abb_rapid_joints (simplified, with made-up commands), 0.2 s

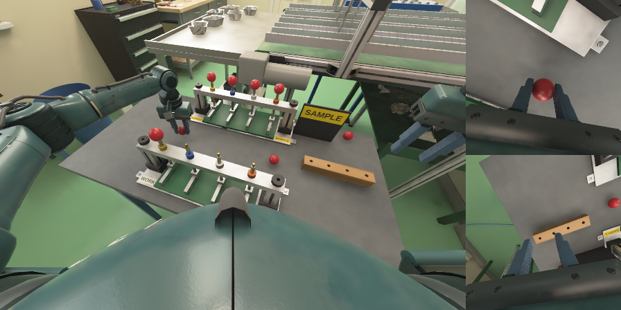R joints 94 88 -71 125 -76 108 -111, 311 -371 232, 0 0 -100, 48 88 0, 40. L joints 79 31 -85 67 81 -86 32, 574 206 47, 0 0 -100, 8 100 0, 35. Torso joints 357. Base. Head 0 52. Camera 105 0 478, 62 0 -78, 0 -100 0
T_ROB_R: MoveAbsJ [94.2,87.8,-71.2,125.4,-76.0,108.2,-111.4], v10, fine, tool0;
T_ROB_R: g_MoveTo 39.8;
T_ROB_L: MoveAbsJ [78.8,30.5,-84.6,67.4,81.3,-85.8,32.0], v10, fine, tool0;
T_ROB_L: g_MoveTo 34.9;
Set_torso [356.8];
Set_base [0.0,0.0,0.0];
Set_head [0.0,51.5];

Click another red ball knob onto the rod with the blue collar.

T_ROB_L: MoveAbsJ [81.9,34.3,-82.5,78.5,83.0,-91.6,39.0], v300, fine, tool0;
T_ROB_L: g_MoveTo 0.2;
Set_base [0.1,0.2,0.0];
